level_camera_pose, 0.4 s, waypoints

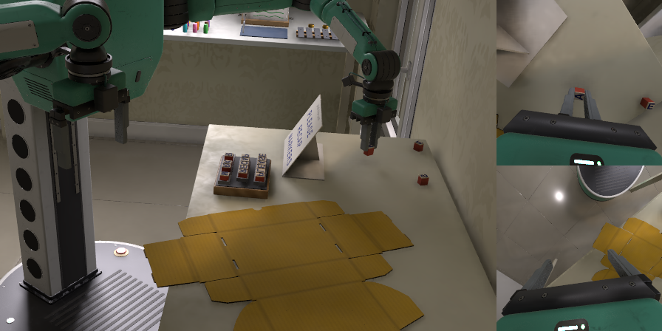R -223 480 947, 0 100 0, 59 0 81, 110. L 345 706 1487, 0 100 0, 85 0 53, 19. Base. Camera 754, 3 47 88, 100 -6 0
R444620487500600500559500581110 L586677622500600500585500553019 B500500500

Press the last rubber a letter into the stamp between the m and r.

L581668606502600498600498493000
